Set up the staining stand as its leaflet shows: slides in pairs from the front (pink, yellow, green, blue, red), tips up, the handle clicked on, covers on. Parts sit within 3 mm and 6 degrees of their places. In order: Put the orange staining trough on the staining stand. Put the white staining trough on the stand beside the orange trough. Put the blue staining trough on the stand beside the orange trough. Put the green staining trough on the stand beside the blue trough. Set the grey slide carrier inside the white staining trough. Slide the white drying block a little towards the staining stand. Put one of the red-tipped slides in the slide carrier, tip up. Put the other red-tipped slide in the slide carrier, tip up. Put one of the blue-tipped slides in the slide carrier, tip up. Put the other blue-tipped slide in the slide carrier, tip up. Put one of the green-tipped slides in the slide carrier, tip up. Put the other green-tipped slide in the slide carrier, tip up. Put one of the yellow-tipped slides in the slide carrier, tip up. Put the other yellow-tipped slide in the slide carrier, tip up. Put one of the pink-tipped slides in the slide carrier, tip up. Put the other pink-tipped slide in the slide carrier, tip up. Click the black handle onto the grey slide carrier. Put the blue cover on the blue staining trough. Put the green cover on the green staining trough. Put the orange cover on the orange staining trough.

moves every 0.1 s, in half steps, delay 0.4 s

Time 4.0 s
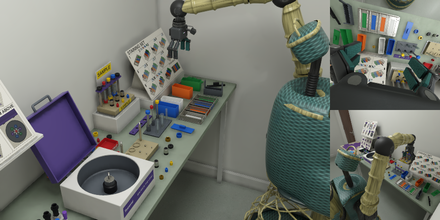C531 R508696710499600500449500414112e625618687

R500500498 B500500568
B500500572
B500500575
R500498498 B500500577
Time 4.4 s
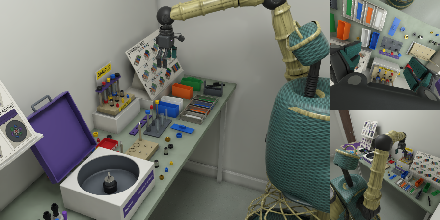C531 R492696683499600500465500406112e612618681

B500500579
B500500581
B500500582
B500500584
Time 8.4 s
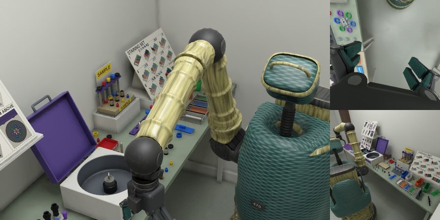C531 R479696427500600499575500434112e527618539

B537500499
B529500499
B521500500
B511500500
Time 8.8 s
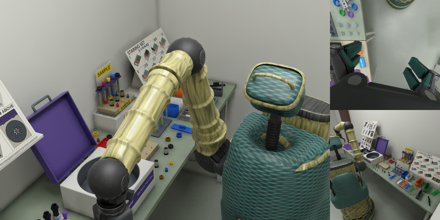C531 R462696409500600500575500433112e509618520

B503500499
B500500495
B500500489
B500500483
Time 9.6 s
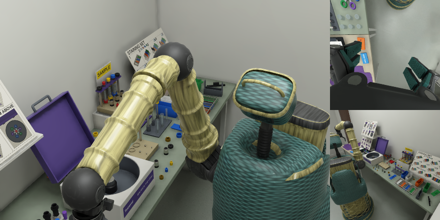C531 R451696403500600500573500431112e500618511

B500500453
B500500448
R500498502 B500500443
B500500439
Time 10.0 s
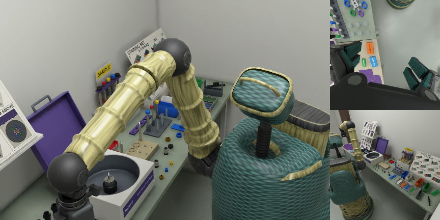C531 R439696417500600500566500425112e499618519

B500500435
B500500431
B500500428
B500500425
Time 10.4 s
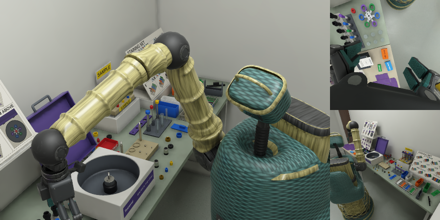C531 R423696443500600500552500415112e499618532

B500500423
B500500421
B500500419
B500500417
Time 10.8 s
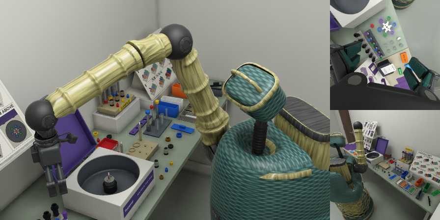C531 R409696480500600500532500405112e502618550

R502500500 B500500416
B500500417
B500500418
B500500418
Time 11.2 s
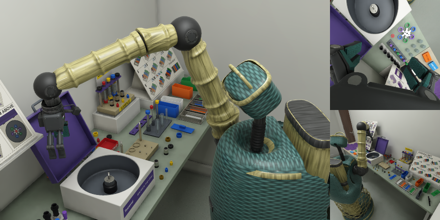C531 R403696524499600500508500400112e510618569

R500498500 B500500419
B500500421
B500500423
R500500498 B500500426
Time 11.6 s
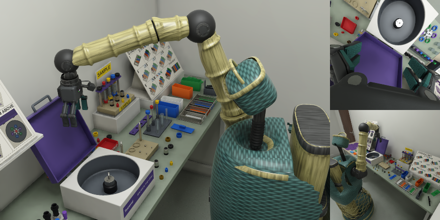C531 R409696570499600500482500402112e524618587

B500500430
B500500433
B500500437
B500500441
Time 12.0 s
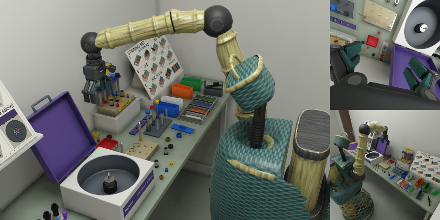C531 R425696611499600500459500409112e541618599

R498500498 B500500446
B500500450
B500500456
B500500462
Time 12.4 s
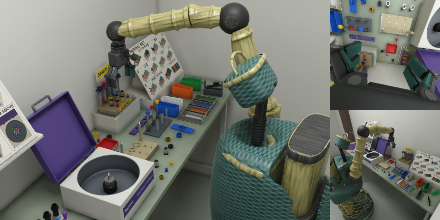C531 R446696641499600500442500419112e557618606

B500500468
R498500498 B500500473
B500500479
R498498498 B500500486
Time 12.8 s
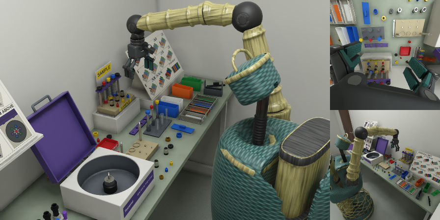C531 R464696660499600500430500428112e570618609

R496498497 B500500492
hold
hold
hold
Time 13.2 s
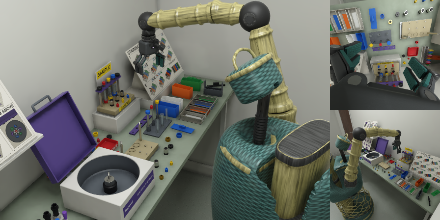C531 R475696669499600500425500434112e577618610

R503468507
R508442520500500500493
R524466547502496502500
R535512576505490505487
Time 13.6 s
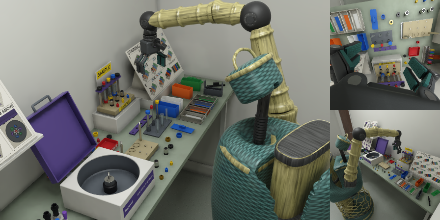C531 R476696669500600500424500435112e578618610

R538544589505490507500
R537554584505490507481
R536558580505490505500
R538560580505492505482
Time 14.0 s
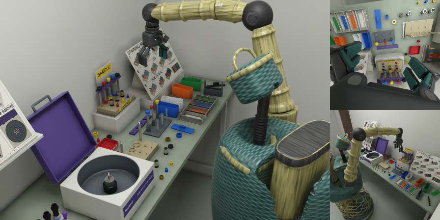C531 R478688674499600501425500434112e581618612

R538560580505492505500
R540560581505492505494
R539558583505492505500e529524560
R538558580505492505495e529528560
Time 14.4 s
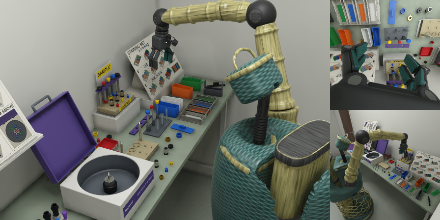C531 R487699693494600504431499428092e587620624

R538558580505492505500
R536558578505492505494
R534558580505492507500
R536560582507492505495
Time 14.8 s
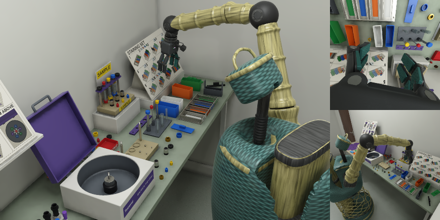C531 R496714714489599507436499423079e593625637

R538558580507492505500
R536556578505490505494
R536558578505490505500
R535562576505492505500
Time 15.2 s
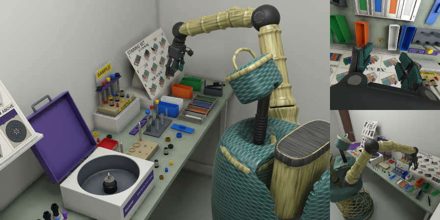C531 R505728732484598509442498419067e598632650

R526562556503494505500
R516558536504496503500
R507552516
R503546505502500500497e503520519
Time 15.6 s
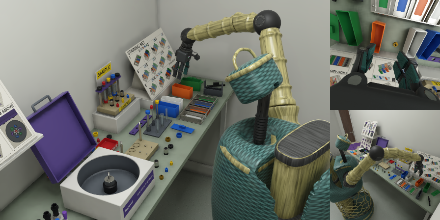C531 R513741750480597512448500415059e604642662

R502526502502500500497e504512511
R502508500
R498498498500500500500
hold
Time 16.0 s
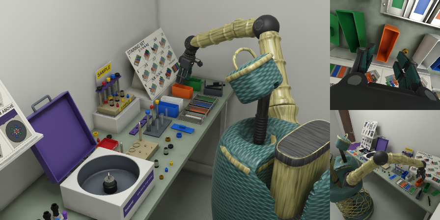C531 R516754757478597513450500413059e605650670

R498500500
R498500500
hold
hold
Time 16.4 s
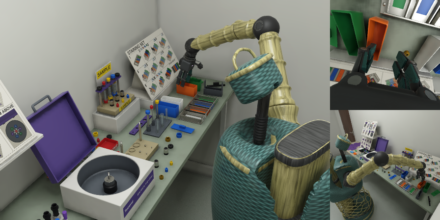C531 R517756757478597513450500413056e606651672

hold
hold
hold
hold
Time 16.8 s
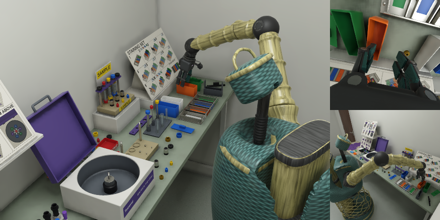C531 R516756757478597513450500413056e606651672

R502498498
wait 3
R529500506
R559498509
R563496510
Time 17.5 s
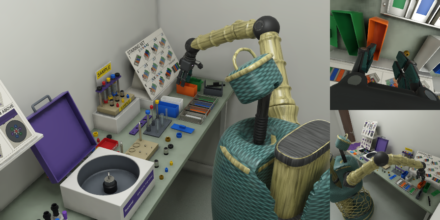C531 R517756757478597513450500413056e606651672

R549498509
R526500505
R510498500
R502498498
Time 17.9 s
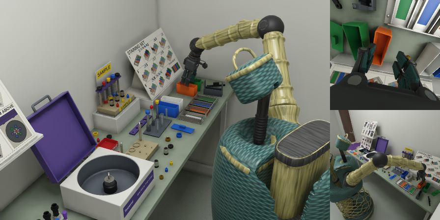C531 R525756759478597513450500413056e611651671

hold
hold
hold
hold
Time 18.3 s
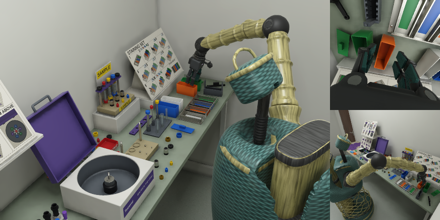C531 R530756760478597513450500413056e616651671

R498498500
hold
R496498497
R496498497
hold
R500508500
R500522500
